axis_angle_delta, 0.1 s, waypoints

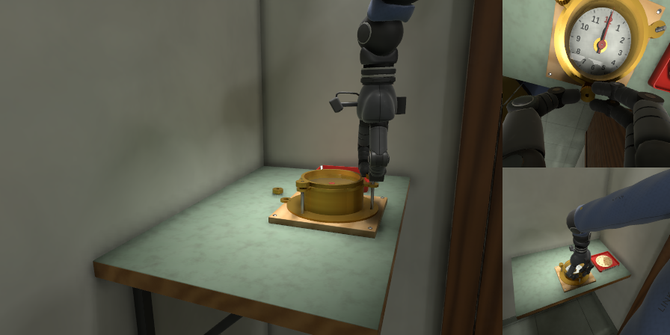R 625 -72 83, 0 0 -100, 85 -52 0, 14, tips 0 -20 158, 15 17 160, -15 16 160. Base. Camera 41 374 279, 92 -31 -23, -33 -94 -3

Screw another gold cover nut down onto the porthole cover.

position: 0.0 0.0 0.1; rotation: 0.12 0.12 0.99 0.5; gripper: 1.5; thumb: 0.0 -0.2 0.0; index: 0.0 0.1 0.0; middle: 0.0 0.0 0.0
base: 0.0 0.0 0.0
